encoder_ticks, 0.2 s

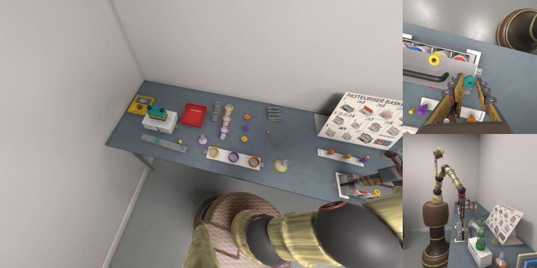R joints 53 24 29 78 0 48 107, 415 -507 133, 0 0 -100, -33 94 0, 26. Torso joints 280. Base. Camera 38 205 893, 45 15 -88, 30 -95 0
2652,2321,2380,2940,2053,2598,3268,26,280,0,0,2048

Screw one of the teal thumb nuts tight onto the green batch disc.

2652,2319,2380,2941,2053,2597,3393,20,280,0,0,2048
